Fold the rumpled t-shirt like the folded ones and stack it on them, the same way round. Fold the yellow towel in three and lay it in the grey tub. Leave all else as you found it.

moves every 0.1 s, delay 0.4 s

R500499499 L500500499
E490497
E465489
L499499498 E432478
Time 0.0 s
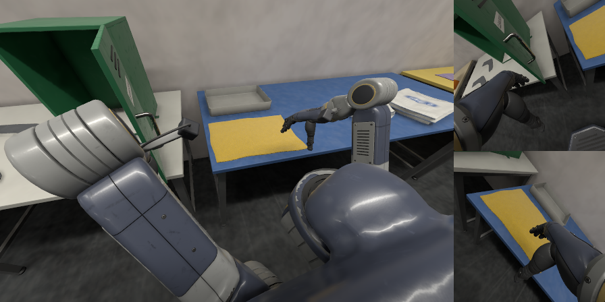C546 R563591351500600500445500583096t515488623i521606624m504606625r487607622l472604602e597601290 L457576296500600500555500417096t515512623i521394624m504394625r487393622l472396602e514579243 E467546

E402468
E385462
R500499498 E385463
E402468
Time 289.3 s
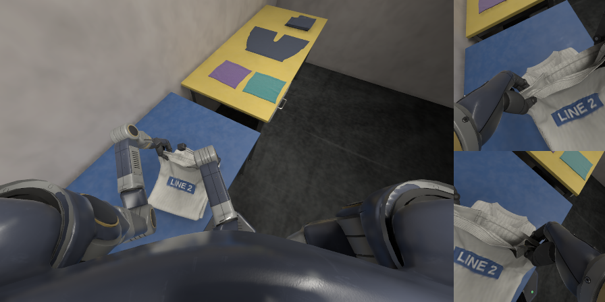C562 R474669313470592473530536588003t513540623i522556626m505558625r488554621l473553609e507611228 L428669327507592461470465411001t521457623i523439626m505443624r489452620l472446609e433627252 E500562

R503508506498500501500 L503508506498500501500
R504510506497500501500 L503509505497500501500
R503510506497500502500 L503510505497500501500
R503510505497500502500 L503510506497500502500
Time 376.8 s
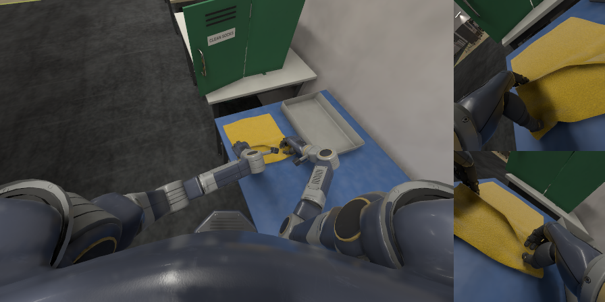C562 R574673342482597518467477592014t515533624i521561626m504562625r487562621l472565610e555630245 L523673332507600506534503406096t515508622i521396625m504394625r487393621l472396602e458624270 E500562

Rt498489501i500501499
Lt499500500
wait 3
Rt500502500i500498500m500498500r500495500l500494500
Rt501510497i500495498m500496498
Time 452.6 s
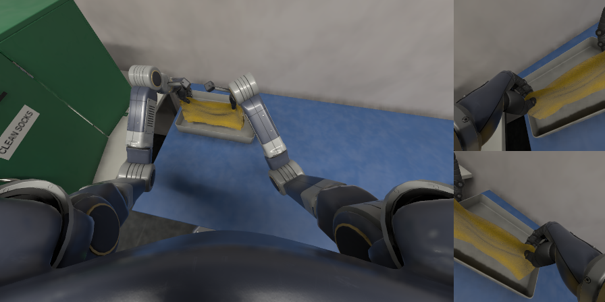C562 R507621366491599508512493599005t513540623i520559625m504560625r487556622l473556609e549617284 L457621374512599505481507402001t519458623i521441626m504443625r488447621l472446609e431615283 E500562

hold
hold
hold
hold
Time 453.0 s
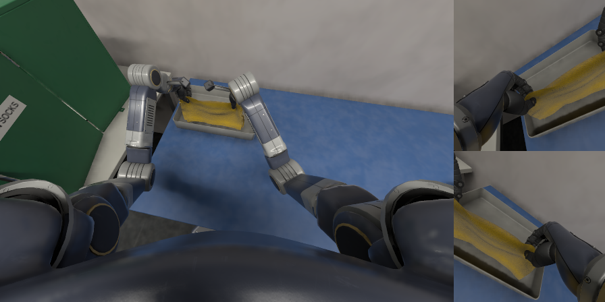C562 R507619365491599508512493599005t513540623i520559625m504560625r487556622l473556609e549616285 L457619374512599505481507402001t519458623i521441626m504443625r488447621l472446609e431614284 E500562

hold
hold
hold
hold
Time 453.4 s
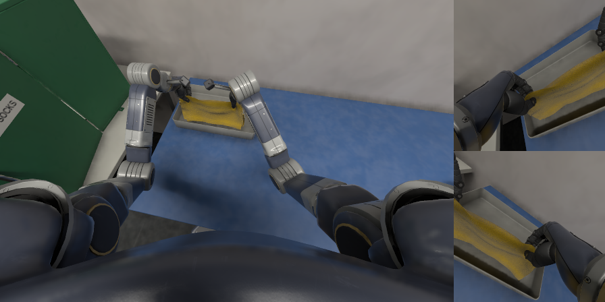C562 R507619366491599508512493599005t513540623i520559625m504560625r487556622l473556609e549616285 L457619374512599505481507402001t519458623i521441626m504443625r488447621l472446609e431614284 E500562

R504502498 L504501499
R508504498499501500500 L508504499499501500500
R510505498 L510505500
R510506498499501501500 L510504500
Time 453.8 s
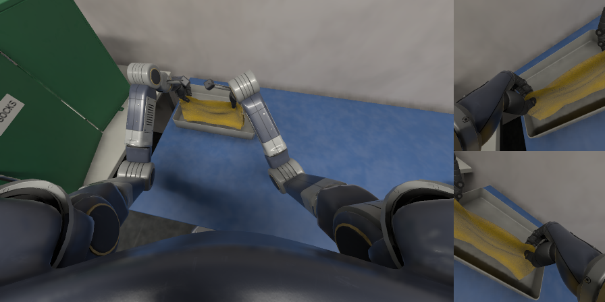C562 R507619366491599508512493599005t513540623i520559625m504560625r487556622l473556609e549616285 L457619374512599505481507402001t519458623i521441626m504443625r488447621l472446609e431614284 E500562

R510505498 L510504499500501501500
R509505499500501500500 L509505500499501501500
R507507503498501500500 L506507504498500500500
R504509508496501501500 L503508508497500500500
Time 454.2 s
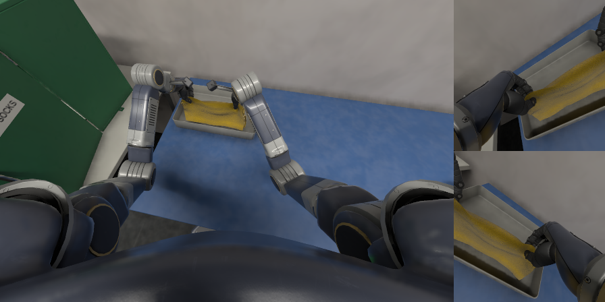C562 R511621365491599507513495599005t513540623i520559625m504560625r487556622l473556609e550617283 L461621374512599504480506402001t519458623i521441626m504443625r488447621l472446609e432614284 E500562

R503509510496500501500 L502509510496500501500
R503508510497500500500 L502508510497500501500
R503508510497500500500 L503508510497500501500
R502509509497500501500 L502508509497500501500
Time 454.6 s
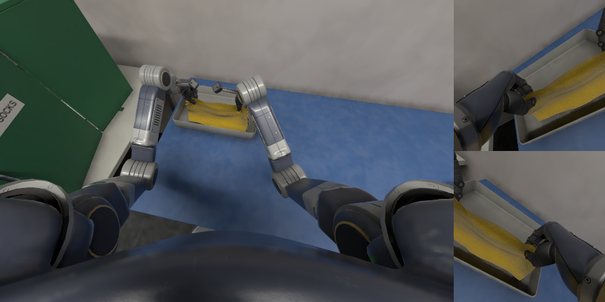C562 R514625367490599504515498599005t513540623i520559625m504560625r487556622l473556609e551617284 L463625376511599500479503402001t519458623i521441626m504443625r488447621l472446609e433613286 E500562

R502508508497501501500 L502508508497500501500
R502507508 L502507508
R502507508498500500500 L502507508498500500500
R502507507498500500500 L502507507498500500500
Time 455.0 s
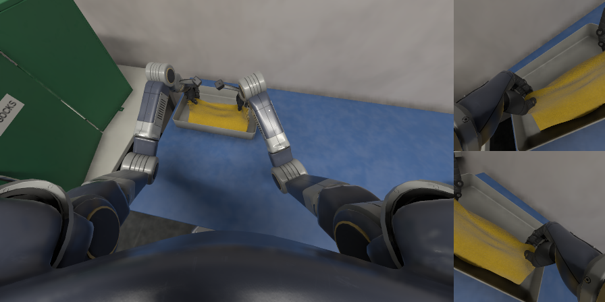C562 R514628371490599499514503599005t513540623i520559625m504560625r487556622l473556609e551615286 L464628380510599495479497402001t519458623i521441626m504443625r488447621l472446609e434610290 E500562

R502507507498500501500 L502507507498500501500
R502507508498500501500 L502507507
R503507508498500500500 L502507508499500500500
R502507507498500500500 L502507508498500500500
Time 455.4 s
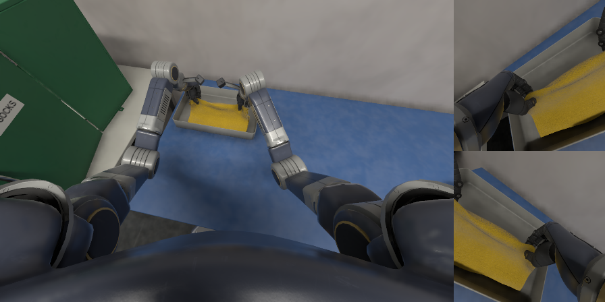C562 R515632375489599495515507599005t513540623i520559625m504560625r488555622l473556609e550614289 L465632384509599491479493402001t519459623i521441625m504443625r488447621l472446609e435607293 E500562

R502507507 L502507507498500501500
R502508507498500501500 L502507507498500501500
R502509508 L502508508498500501500
R502509508498500500500 L502510508498500500500
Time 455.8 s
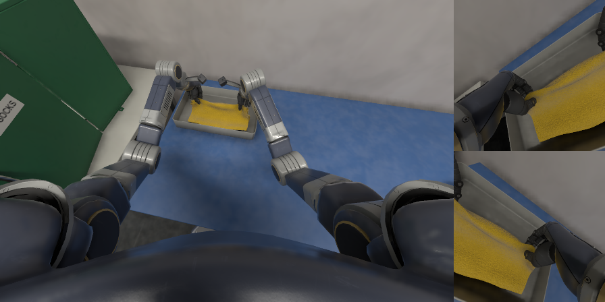C562 R516636379488599491514511598005t513540623i520559625m504560625r488555622l473556609e550611291 L466636388508599488479490403001t519459623i521441625m504443625r488447621l472446609e437604297 E500562

R502510508498500500500 L502510508498500500500t499483493
R502511508498500500500 L502510507
R502510508498500500500 L502510507499500501500
R502509507498500501500 L502509507498500501500
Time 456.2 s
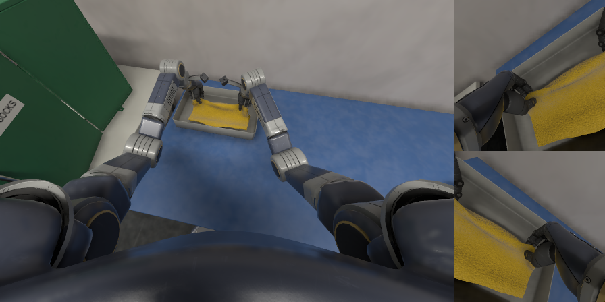C562 R516640382488599488514513598005t513540623i520559625m504560625r488555622l473556609e550609294 L466640392507599485479486403001t519459623i521441625m504443625r488447621l472446609e439600301 E500562

R502505504 L501504504
Ri500490497
L500499498
hold
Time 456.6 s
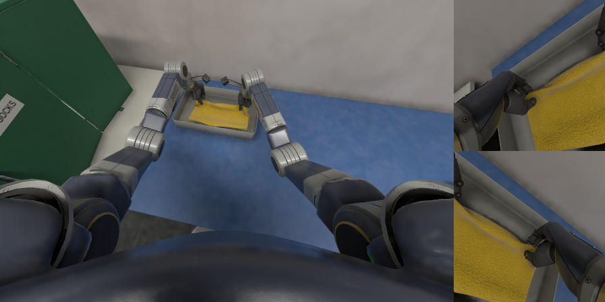C562 R517645386488598485514517598005t513540623i520559625m504560625r488555622l473556609e549606297 L467645396507598481479483404001t519459623i521441625m504443625r488447621l472446609e442595304 E500562

Rt504517493r500498500
Rm500493498
R500500500 L500501500
R500501501i499490496 L501502501
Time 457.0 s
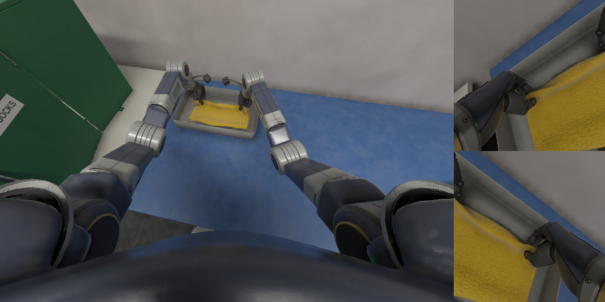C562 R518646387487598484514518597005t513540623i521558625m504560625r488555622l473556609e549606297 L467645396506598481479483404001t519459623i521441625m504443625r488447621l472446609e442594305 E500562

R501502502501501499500l500499500 L501502502501500500500
R501503502i500489496 L501502502
R500503502501500500500 L501503502501499499500
R500502503 L501502502
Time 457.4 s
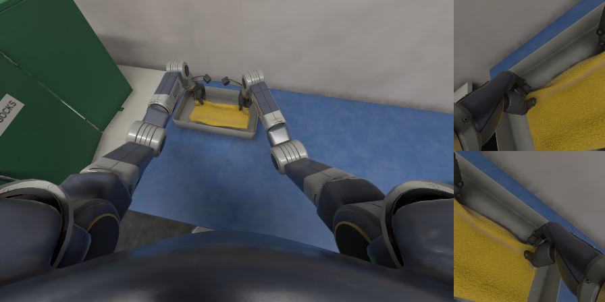C562 R518646387487598484514518597004t513539623i521558625m504559625r487554622l473556609e549606297 L467646397506598481479482404001t519459623i521441625m504443625r488447621l472446609e443594305 E500562

R501502502501500500500t504518493 L500502501501500500500
hold
hold
hold
